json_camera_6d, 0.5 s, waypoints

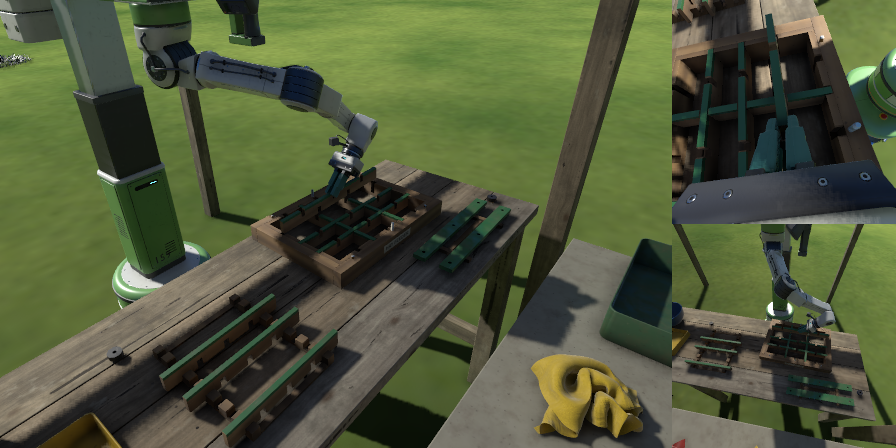R -11 -100 1386, -45 89 -6, -74 -34 58, 12. Base. Camera 748, -2 -85 -53
{"arm": {"position": [-0.011, -0.100, 1.386], "rotation": [-0.494, -0.304, -0.815, -0.744, -0.337, 0.577], "gripper": 0.012}, "base": [0.000, 0.000, 0.000]}

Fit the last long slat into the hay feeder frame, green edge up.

{"arm": {"position": [-0.012, -0.088, 1.391], "rotation": [-0.493, -0.305, -0.815, -0.745, -0.336, 0.576], "gripper": 0.000}, "base": [0.000, 0.000, -0.001]}
